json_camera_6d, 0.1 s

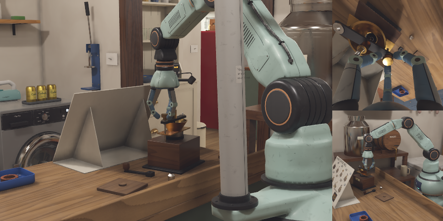R -3 13 1525, 1 99 17, -45 15 -88, 31, tips 0 -24 146, 20 12 146, -21 12 147. Base. Camera 457, -1 -99 -17
{"arm": {"position": [-0.003, 0.013, 1.525], "rotation": [0.892, 0.072, -0.446, -0.452, 0.155, -0.879], "gripper": 0.031, "thumb": [0.000, -0.024, 0.146], "index": [0.020, 0.012, 0.146], "middle": [-0.021, 0.012, 0.147]}, "base": [0.000, 0.000, 0.000]}

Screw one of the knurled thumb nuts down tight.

{"arm": {"position": [-0.003, 0.013, 1.525], "rotation": [0.899, 0.070, -0.433, -0.439, 0.155, -0.885], "gripper": 0.031, "thumb": [0.000, -0.023, 0.146], "index": [0.020, 0.011, 0.146], "middle": [-0.020, 0.011, 0.147]}, "base": [0.000, 0.000, 0.000]}
